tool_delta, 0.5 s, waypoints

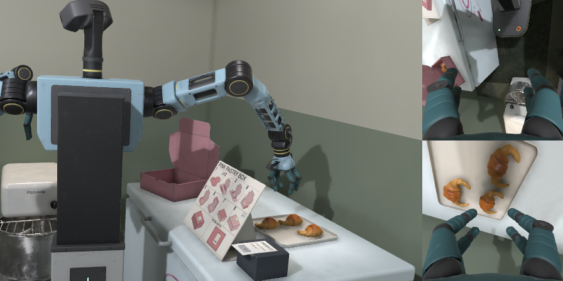R 313 461 1705, 21 97 12, -71 6 70, 50, tips 19 -33 131, 19 33 131, -19 33 132, -19 -33 131. L -610 303 1744, 38 92 8, -90 39 -20, 112, tips 19 66 131, 19 -66 131, -19 -66 131, -19 66 131. Base. Camera 612, 1 17 99, 100 -6 0

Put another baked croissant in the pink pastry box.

R511365546503500544501t500500500i500500500m500500500r500500500 L500500500500500500500t500500500i500501500m500501500r500500500 B499500500
